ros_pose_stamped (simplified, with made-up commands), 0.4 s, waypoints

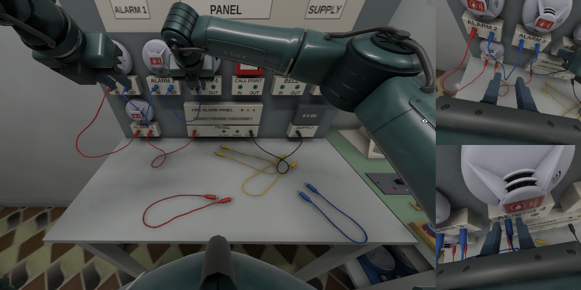R 608 66 250, 71 0 -71, 0 -100 0, 28. L 477 233 299, 70 0 -71, 0 -100 0, 28. Base. Head 0 40. Camera 114 0 414, 77 0 -64, 0 -100 0
right_pose: {position: {x: 0.6080, y: 0.0659, z: 0.2498}, orientation: {x: -0.924, y: 0.000, z: -0.383, w: 0.001}}
right_gripper: {position: 0.0276}
left_pose: {position: {x: 0.4769, y: 0.2325, z: 0.2991}, orientation: {x: -0.925, y: 0.002, z: -0.380, w: 0.000}}
left_gripper: {position: 0.0276}
base: {forward: 0.0000, left: 0.0000, turn_left: 0.000}
head: {pan: 0.001, tilt: 0.697}

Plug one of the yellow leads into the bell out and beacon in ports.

right_pose: {position: {x: 0.5590, y: 0.0529, z: 0.2829}, orientation: {x: -0.923, y: -0.035, z: -0.383, w: 0.016}}
left_pose: {position: {x: 0.4780, y: 0.2239, z: 0.2990}, orientation: {x: -0.925, y: 0.014, z: -0.380, w: -0.005}}
base: {forward: -0.0001, left: 0.0000, turn_left: 0.000}
